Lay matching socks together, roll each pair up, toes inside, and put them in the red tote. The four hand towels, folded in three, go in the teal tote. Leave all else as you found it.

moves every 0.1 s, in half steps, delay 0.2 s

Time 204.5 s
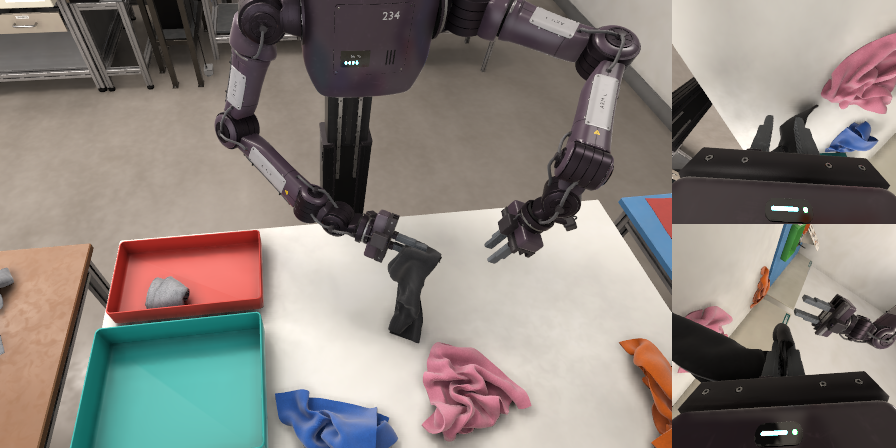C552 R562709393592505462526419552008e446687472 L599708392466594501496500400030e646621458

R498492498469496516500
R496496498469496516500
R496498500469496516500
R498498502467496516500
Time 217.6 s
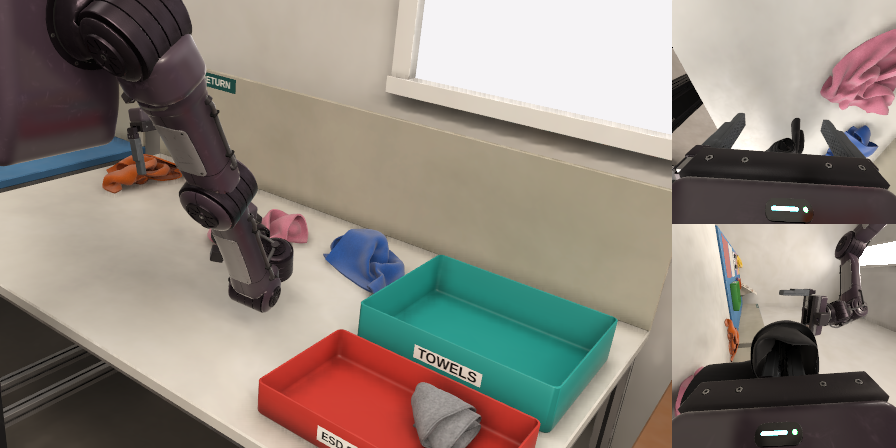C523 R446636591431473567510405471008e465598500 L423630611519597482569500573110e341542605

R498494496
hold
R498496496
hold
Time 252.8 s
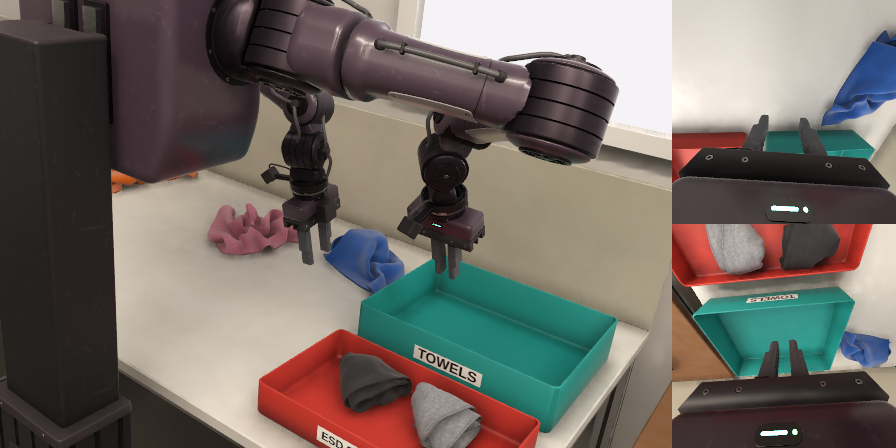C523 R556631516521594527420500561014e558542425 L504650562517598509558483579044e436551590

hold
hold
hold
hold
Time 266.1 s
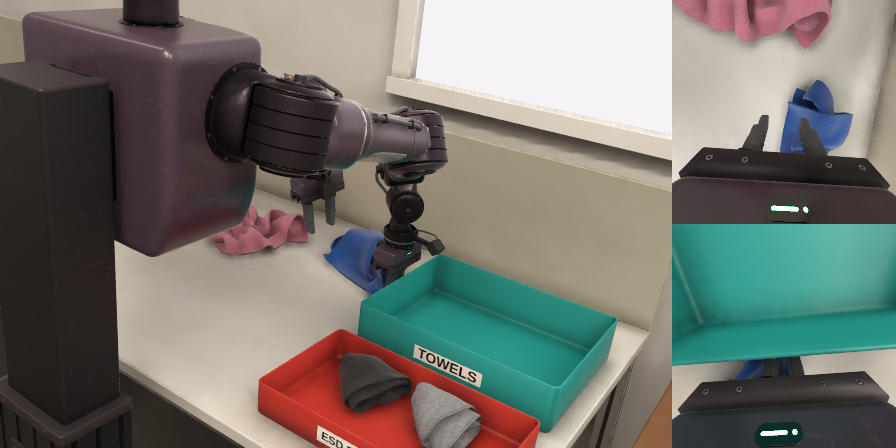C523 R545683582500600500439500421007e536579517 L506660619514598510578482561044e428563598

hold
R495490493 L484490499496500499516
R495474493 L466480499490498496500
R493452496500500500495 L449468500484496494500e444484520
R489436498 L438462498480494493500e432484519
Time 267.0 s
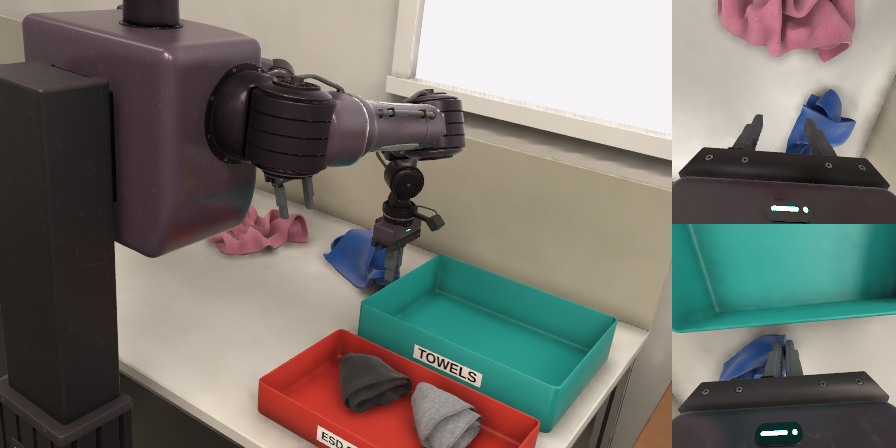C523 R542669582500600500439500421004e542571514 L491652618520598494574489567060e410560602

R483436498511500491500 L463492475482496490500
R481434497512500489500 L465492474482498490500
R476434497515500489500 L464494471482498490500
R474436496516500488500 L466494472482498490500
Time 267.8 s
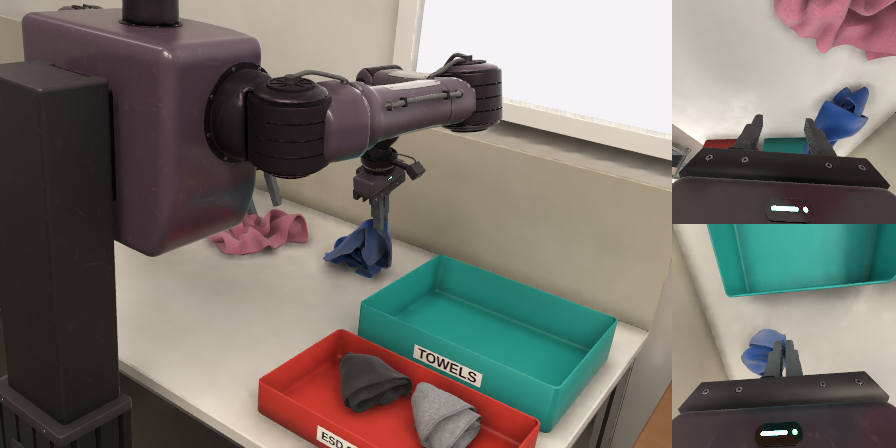C523 R534640582514597519441523423004e551556504 L474648609537588470569496572060e384563601

R478436486515500489500e494442489 L479494473482498490500
R481436483515500486500e492442488 L482494473482498490500
R482434481516500488500e489440485 L486496474484498488500
R483434480516500488500e489444482 L487496475487498488500
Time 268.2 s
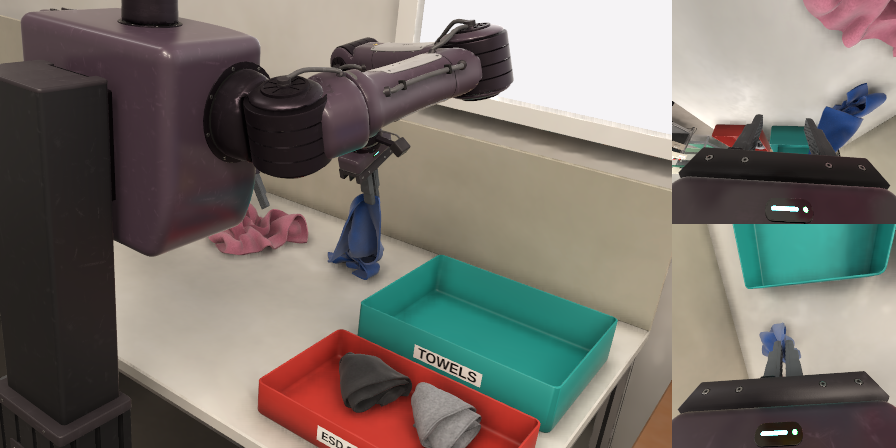C523 R528626580523593530444538426004e552544500 L469647603545580460568499573060e375565598

R486434479516500488500e488448481 L488498478489498488500
R488436478518500486500e481440480 L489498479489496488500
R486436477518500486500e471430479 L490496478489496488500
R483434477518500486500e468434479 L489498479489496488500
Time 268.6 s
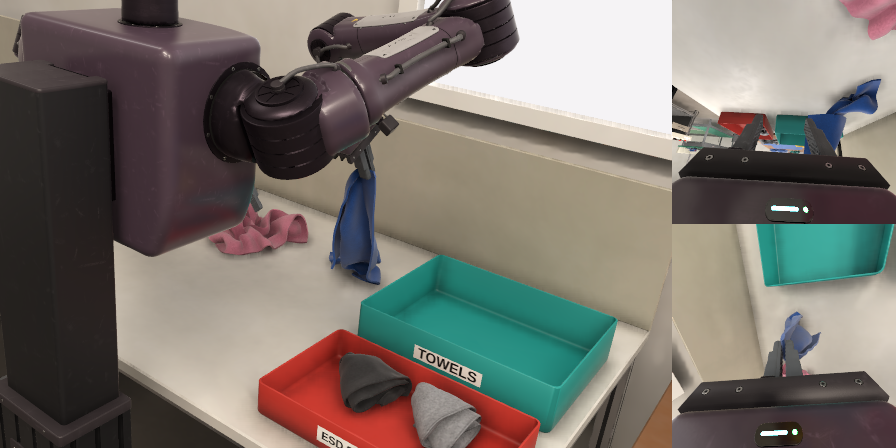C523 R525611576531585542448552432004e549531496 L466647599553571453567500575060e369566595

R482434475518500486500e463436478 L490498481489496488500
R482434475516500485500e462440477 L490498481489496488500
R483434474515500486500e456440471 L492500482491496489500
R483436474516500488500e454442467 L492500485491496489500
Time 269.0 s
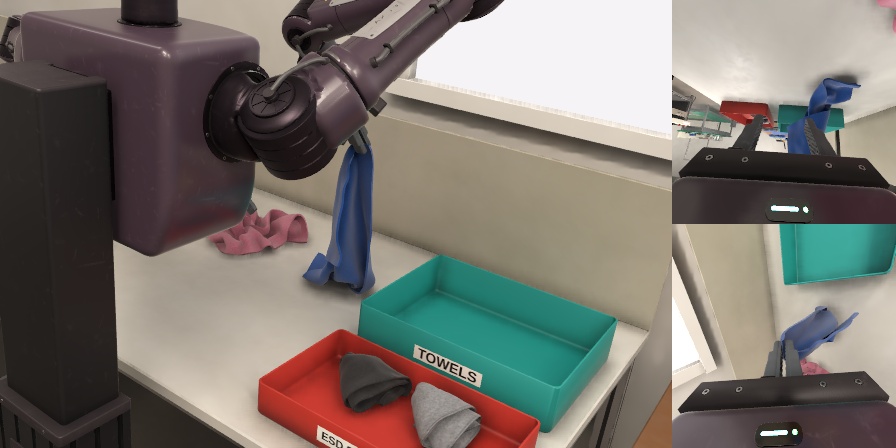C523 R521597572540575553455566440004e543515490 L464647595560562449564500577060e363568592

R482434473518500486500e447442466 L495500485489496488500
R482438473518500486500e452452467 L495500488489496488500
R486448477515500489500e466470475 L495500490492498490500
R491462483510500492500 L498500493495498493500
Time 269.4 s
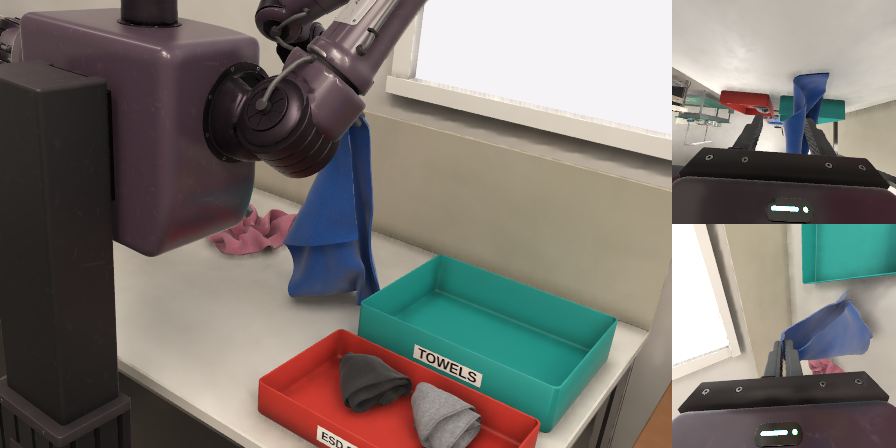C523 R517583566547564561462577449004e532502482 L463647592567552447562500579060e360569590

R497480492506500497500 L501500496
R501494496 L500500497499500499500
R500500497501500499500
hold
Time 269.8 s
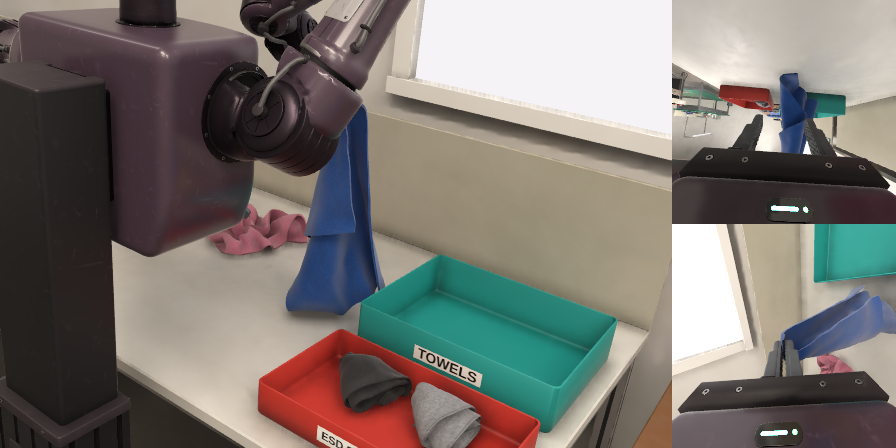C523 R515576564549558565465582454004e528497477 L462647591570547446561500579060e359570589

R498498496
hold
L501498496
L504498496
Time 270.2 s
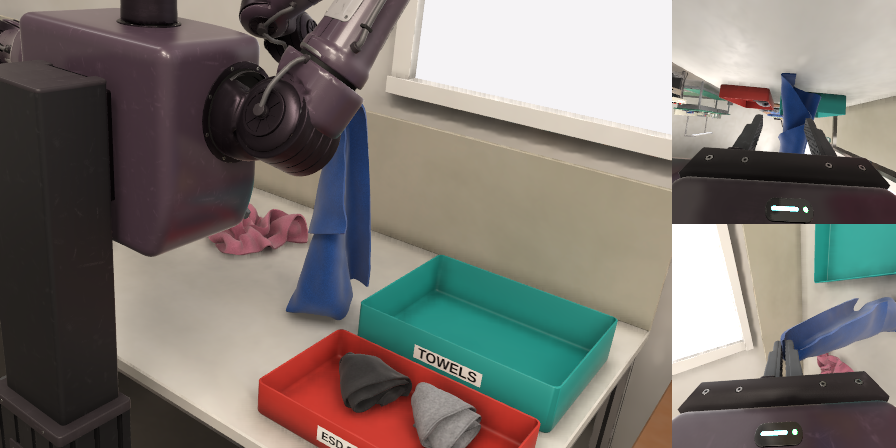C523 R515577564550558565465582454004e527497478 L462647591570547446561500579060e359570589

R503500497 L504498496
hold
R501498496 L501498496
hold
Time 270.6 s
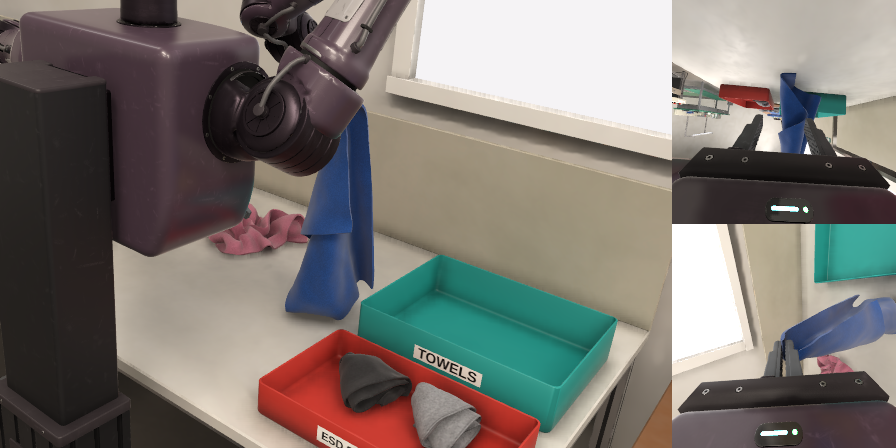C523 R515577564549558565465582454004e527497478 L462647591570547446561500579060e359570589

hold
hold
hold
hold
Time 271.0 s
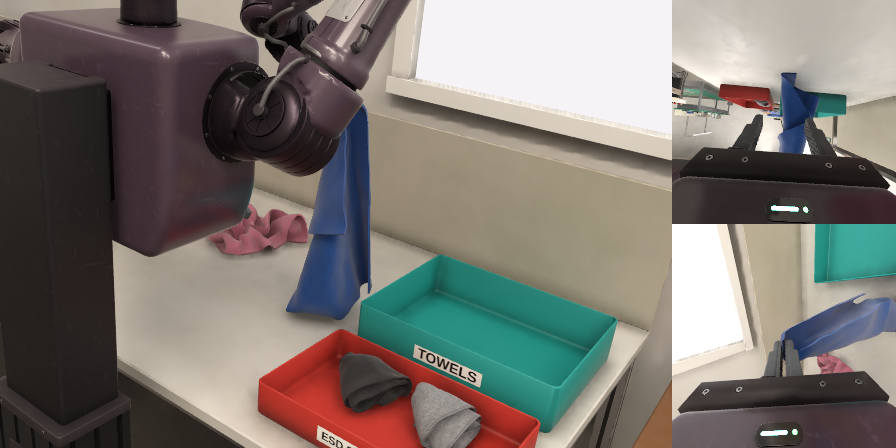C523 R515577564549558565465582454004e527497477 L462647591570547446561500579060e359570589

hold
hold
hold
hold
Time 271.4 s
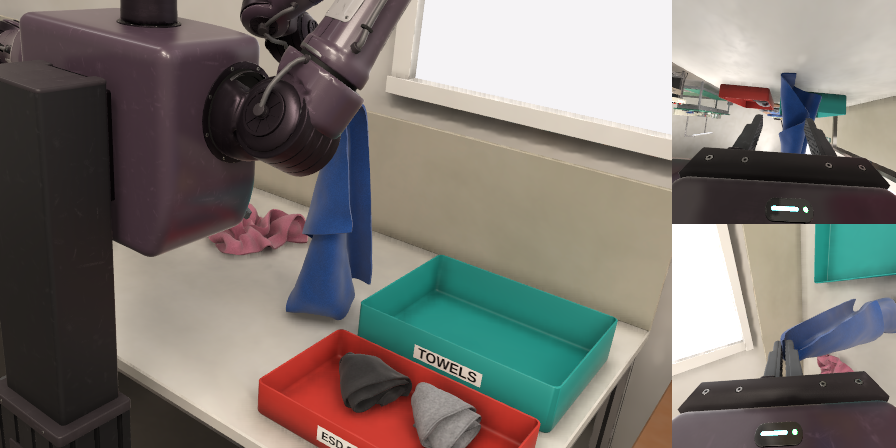C523 R515577564549558565465582454004e527497477 L462647591570547446561500579060e359570589

hold
hold
hold
hold
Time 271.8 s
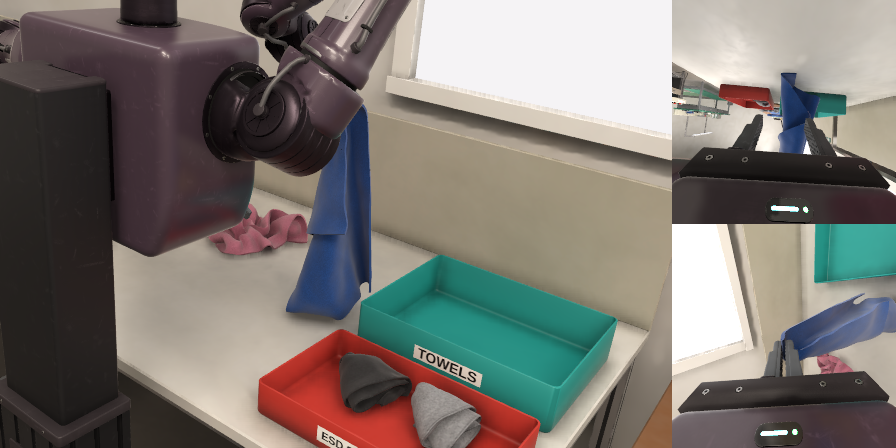C523 R515577564549558565465582454004e527497477 L462647591570547446561500579060e359570589

hold
hold
hold
hold
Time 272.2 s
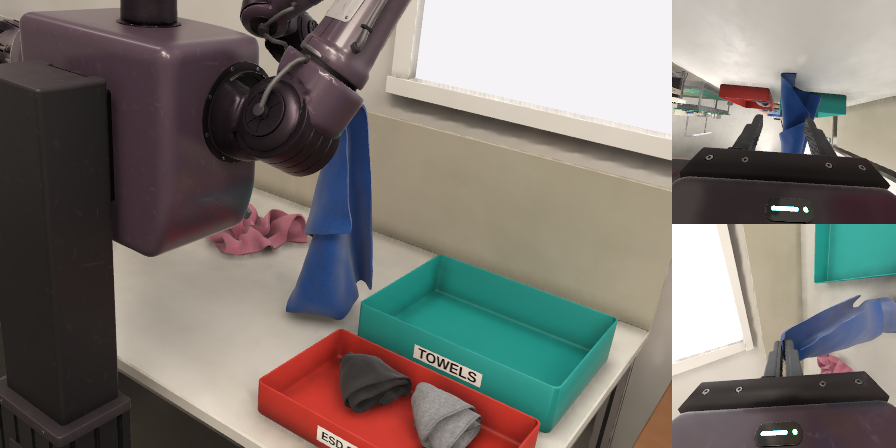C523 R515577564549558565465582454004e527497477 L462647591570547446561500579060e359570589

hold
hold
hold
hold
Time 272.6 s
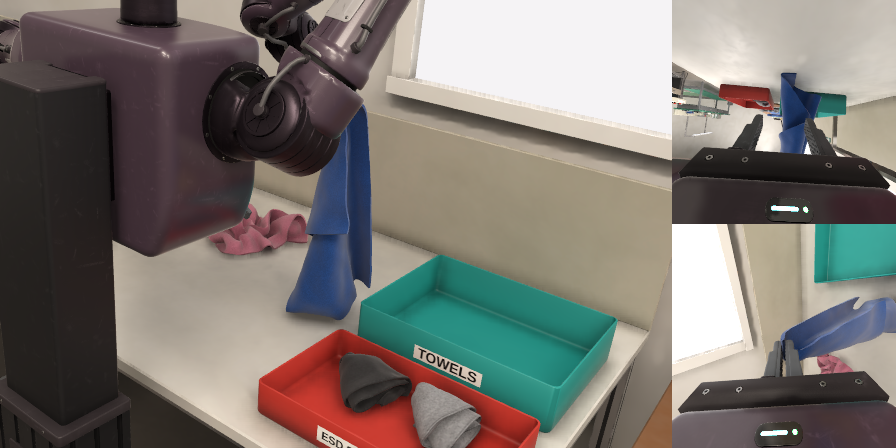C523 R515577564549558565465582454004e527497477 L462647591570547446561500579060e359570589

hold
hold
hold
hold
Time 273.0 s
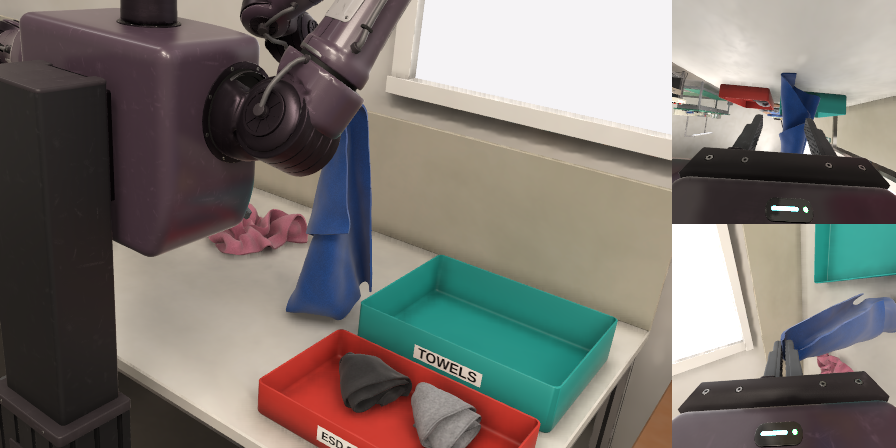C523 R515577564549558565465582454004e527497477 L462647591570547446561500579060e359570589

hold
hold
hold
hold
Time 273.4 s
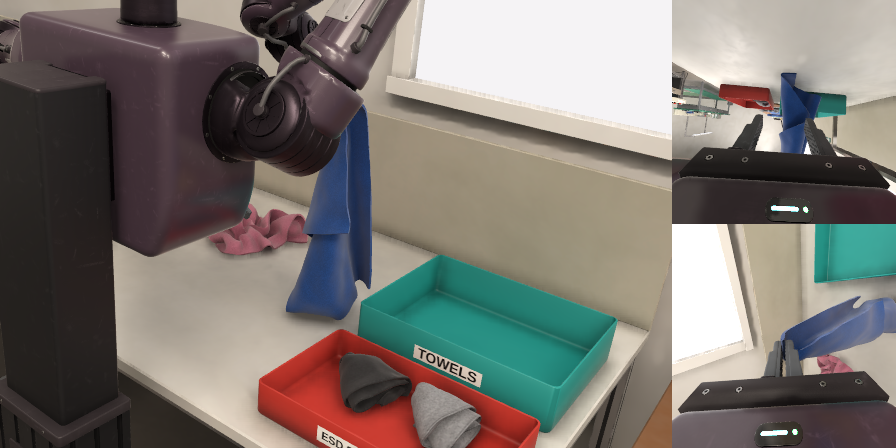C523 R515577564549558565465582454004e527497477 L462647591570547446561500579060e359570589

hold
hold
hold
hold
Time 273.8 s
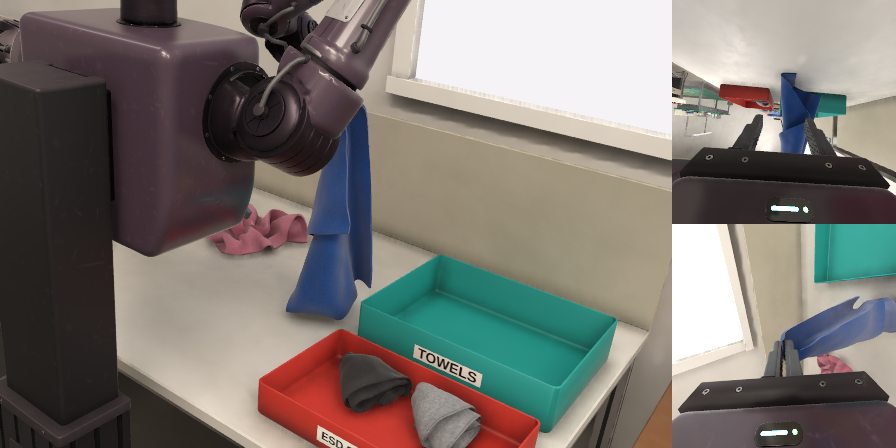C523 R515577564549558565465582454004e527497477 L462647591570547446561500579060e359570589

hold
hold
hold
hold
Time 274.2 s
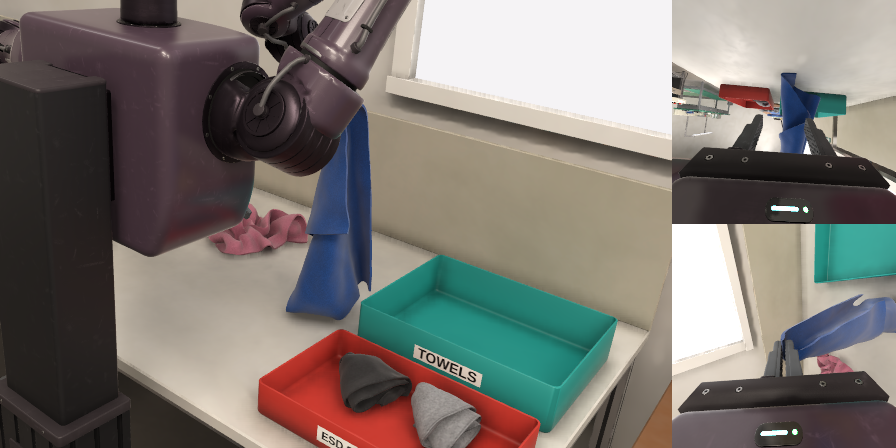C523 R515577564549558565465582454004e527497477 L462647591570547446561500579060e359570589

hold
hold
hold
hold
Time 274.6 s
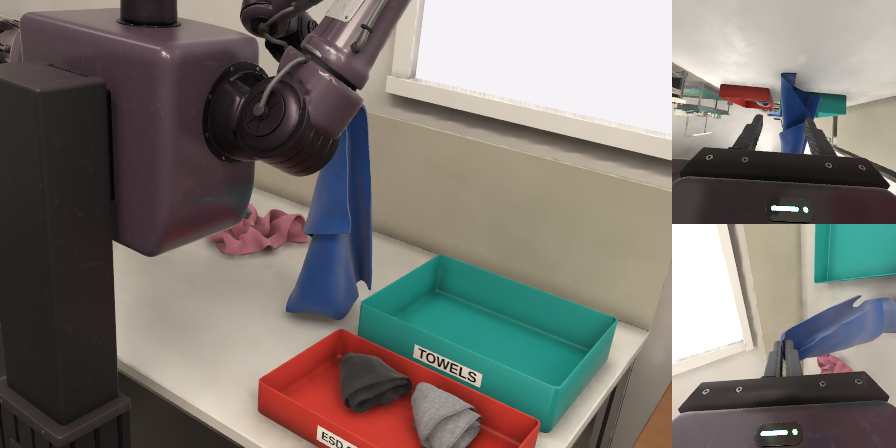C523 R515577564549558565465582454004e527497477 L462647591570547446561500579060e359570589

hold
hold
hold
hold
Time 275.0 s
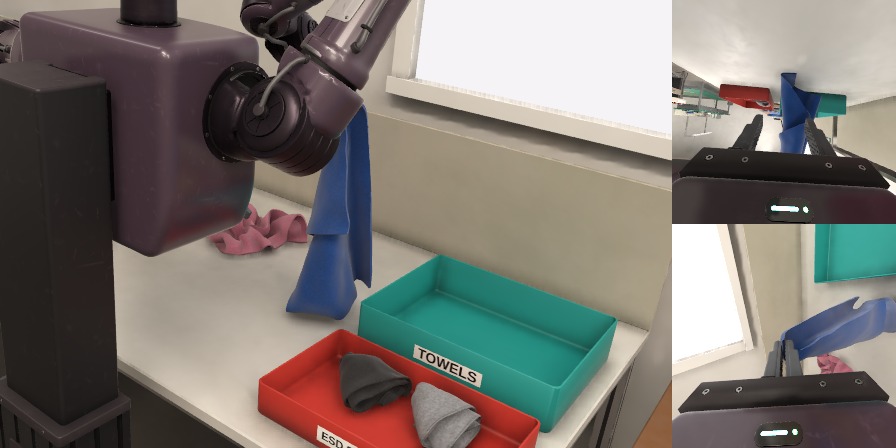C523 R515577564549558565465582454004e527497477 L462647591570547446561500579060e359570589

hold
hold
hold
hold
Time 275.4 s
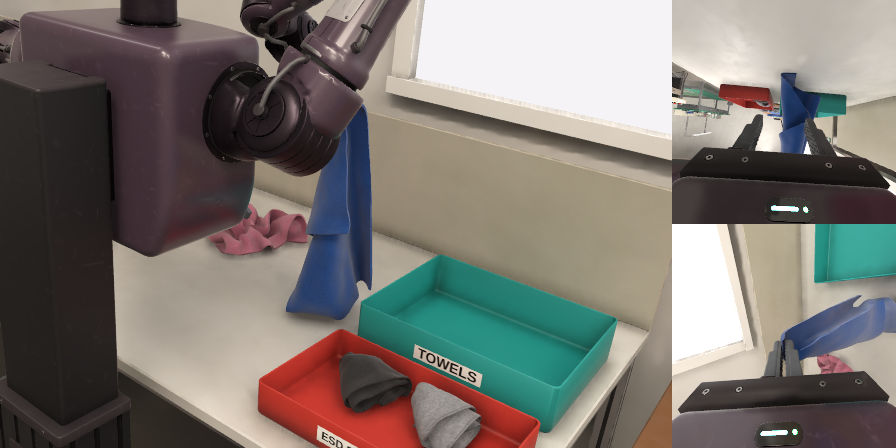C523 R515577564549558565465582454004e527497477 L462647591570547446561500579060e359570589

hold
hold
R500500497500506503500
R500500494498512509500
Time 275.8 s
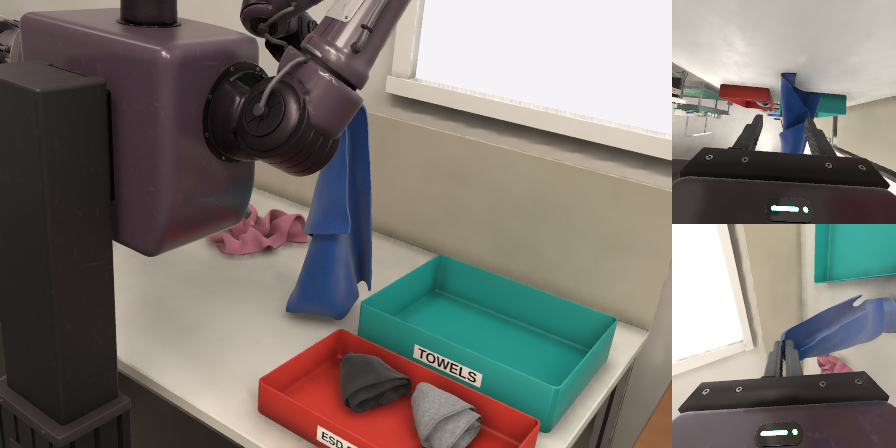C523 R515577564549558565465582454004e527497477 L462647591570547446561500579060e359570589

R498502493496516513500
R498502496495522517500e485494505
R500502494495524520500e473488503
R498502493495524520500
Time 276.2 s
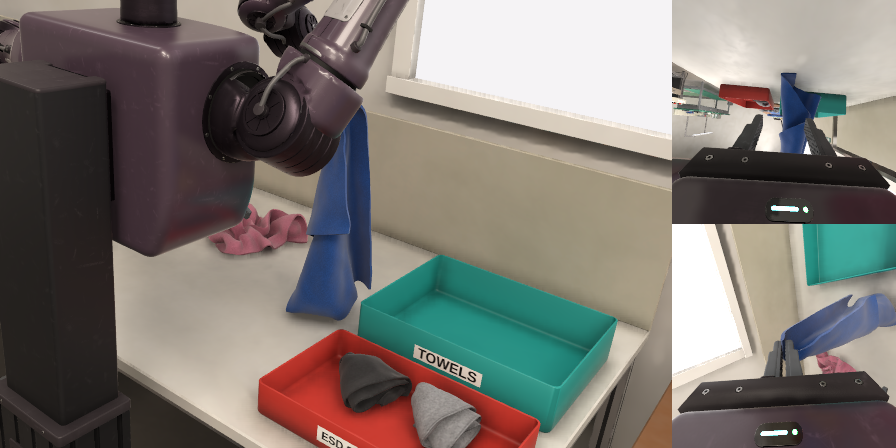C523 R515577563551564557453576456004e525497479 L462647591570547446561500579060e359570589

R498504493495524520500
R498504493495524520500
R500504494493524520500e496502513
R498504493493524520500e486496509
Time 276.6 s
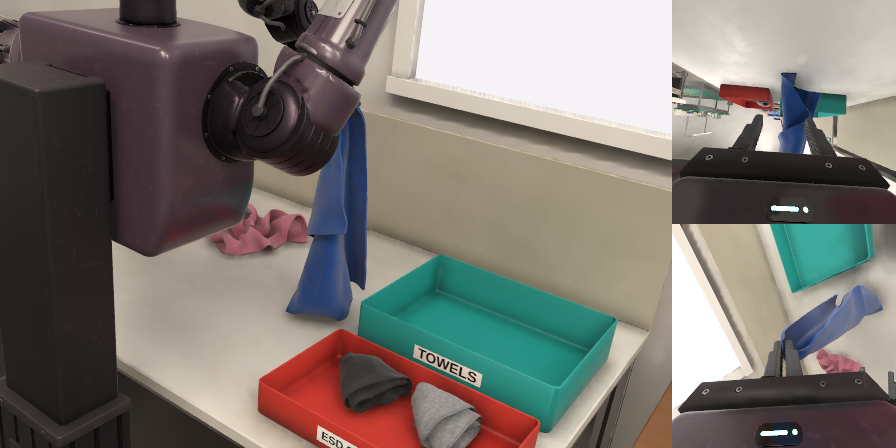C523 R515578563550574545435566464004e524496481 L462647591570547446561500579060e359570589

R495502493495524520500e482494505
R495502493495524520500e490500508
R498502493494524519500
R498502493495524520500
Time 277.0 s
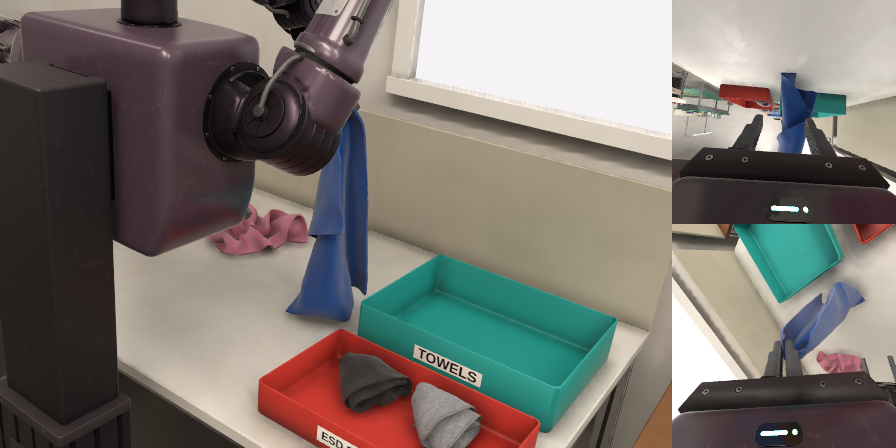C523 R514579562546582533421555473004e521495481 L462647591570547446561500579060e359570589

R500504494495524520500
R498504493497526519500e498502511
R498502493498526517500e486494506 L500498497
R497500494499526516500
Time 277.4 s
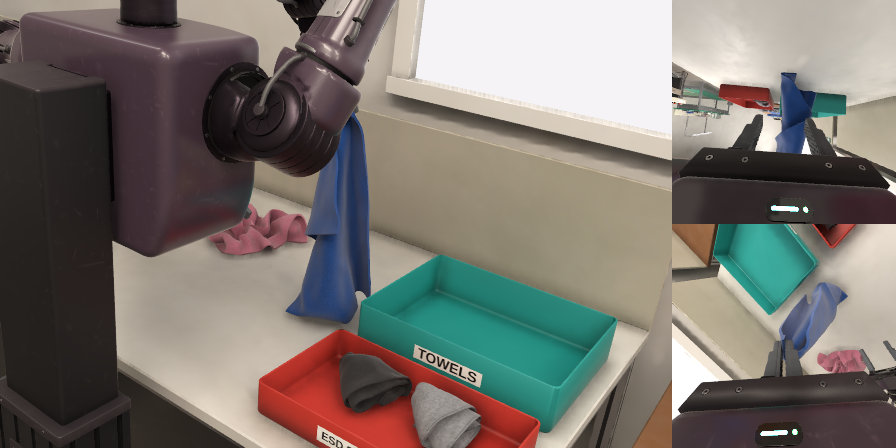C523 R514580562539590522410542487004e523497484 L463647591570547446561500579060e359570589

R495500493499526516500
R498502493499528516500
R501502496499528516500
R501502496499528516500
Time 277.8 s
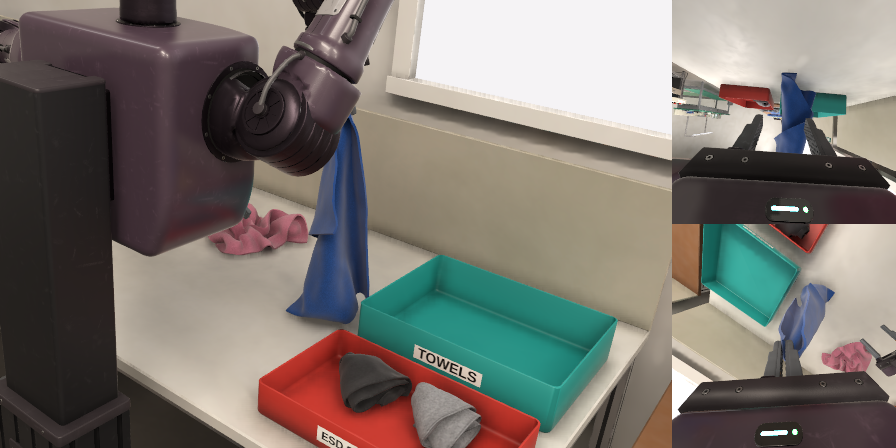C523 R513581561531594514405531505004e522497485 L462647591570547446561500579060e359570589

R498502496499528516500
R496502496499526516500e505508510
R496502496499526516500e499502504
R497502494499528516500e499502501
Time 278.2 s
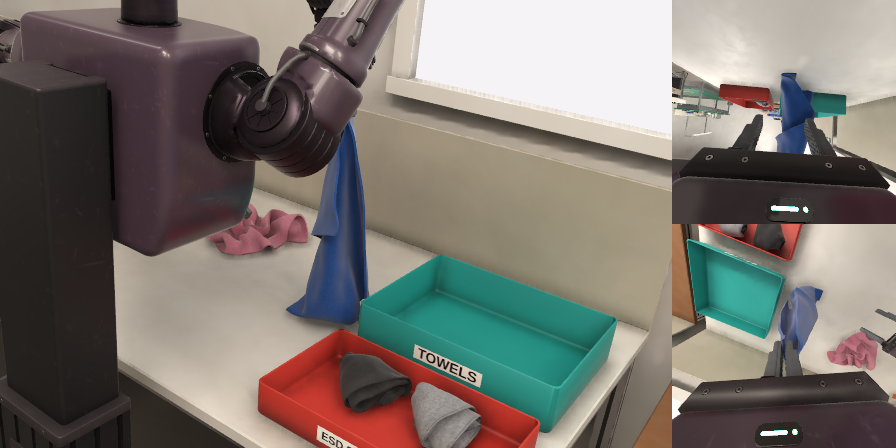C523 R513582561522597507405520525004e525500487 L462647591570547446561500579060e359570589

R498500496499528516500
R498500496499528516500
R498502496499528516500
R498502496499526516500
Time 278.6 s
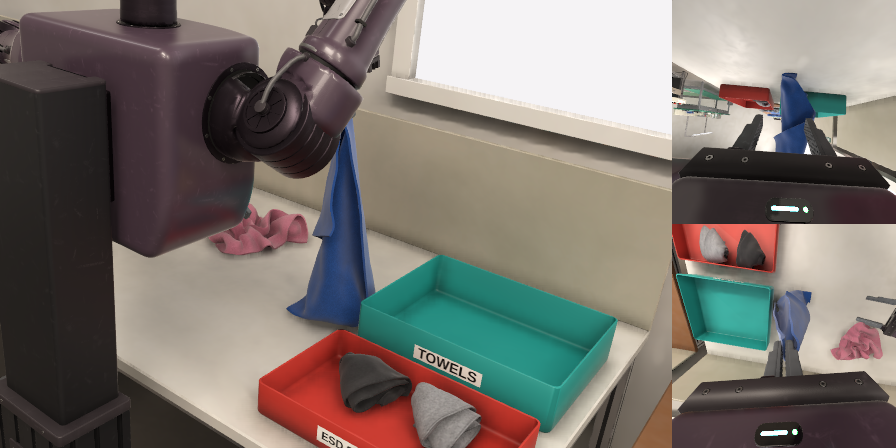C523 R512582561512599502411510544004e526500486 L462647591570547446561500579060e359570589

R499500499499520513500
R497500497499516510500
hold
hold
